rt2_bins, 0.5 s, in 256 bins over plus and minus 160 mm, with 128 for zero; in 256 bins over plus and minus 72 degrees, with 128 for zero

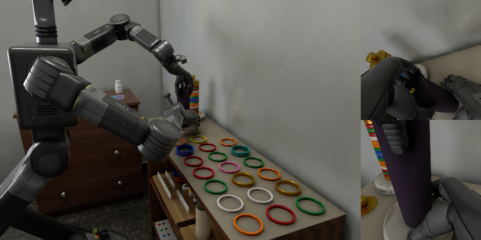R 524 109 45, -1 70 -71, 97 17 16, 96, tips 16 -12 121, 21 105 125, 4 105 125, -13 106 121, -28 103 103. L 527 112 187, -1 1 -100, -92 -40 1, 52, tips 15 -14 124, 21 -81 125, 4 -81 125, -12 -75 122, -27 -77 109. Base. Camera 119 -982 475, 32 89 -34, 94 -34 -1

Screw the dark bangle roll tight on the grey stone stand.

0 128 128 128 128 128 128 0 128 128 128 128 128 128 128 128 128 128 128 128 128 128 128 126 129 128 127 128 41 157 128 128 128 128 128 128 128 128 128 128 128 128 128 128 128 128 128 128
